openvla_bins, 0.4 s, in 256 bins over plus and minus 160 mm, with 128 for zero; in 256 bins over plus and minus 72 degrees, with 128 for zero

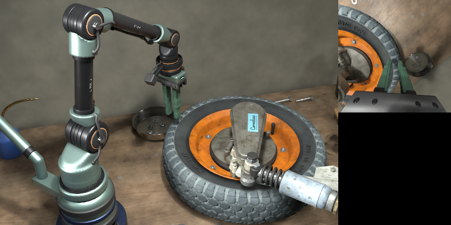R 11 -2 1379, 6 81 59, -75 -36 56, 19. Camera 971, -6 -81 -58

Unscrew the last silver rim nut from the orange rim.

180 168 73 129 138 135 62
